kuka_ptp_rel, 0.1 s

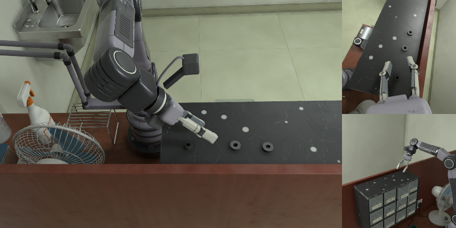R joints -7 15 70 41 93 67, 384 180 46, -7 66 -75, 85 43 30, 36. Camera 705 162 488, -63 -7 -78, -4 100 -6

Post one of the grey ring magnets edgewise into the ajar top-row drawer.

PTP_REL {A1 -0.54, A2 0.19, A3 1.04, A4 2.23, A5 -1.76, A6 2.82}
